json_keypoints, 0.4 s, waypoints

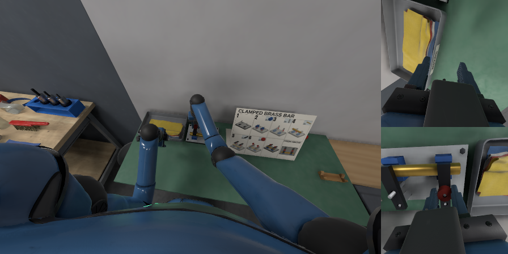R 602 51 932, 0 0 -100, -14 99 0, 28. L 445 220 974, 37 0 -93, -92 -8 -37, 58. Base. Head 9 54. Camera 102 11 1621, 57 9 -81, 15 -99 0
{"right": {"points": [602.3, 50.8, 1051.5, 605.6, 27.0, 931.5, 599.0, 74.8, 931.5]}, "left": {"points": [400.0, 219.3, 1084.8, 408.8, 216.4, 958.9, 481.2, 222.8, 988.2]}, "base": [0.0, 0.0, 0.000], "head": [0.150, 0.950]}

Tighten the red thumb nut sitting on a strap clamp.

{"right": {"points": [602.5, 50.9, 1052.2, 598.8, 41.5, 932.2, 606.2, 60.4, 932.2]}}
